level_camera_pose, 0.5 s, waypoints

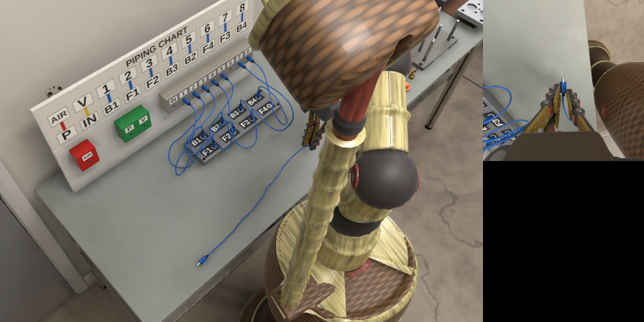R 252 1209 899, -15 97 -19, 52 -9 -85, 12. Base. Camera 1287, 2 83 56, 100 -2 0
R563802475485597481552491415012 B500500500

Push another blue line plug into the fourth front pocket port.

R557794494433569472524485404000
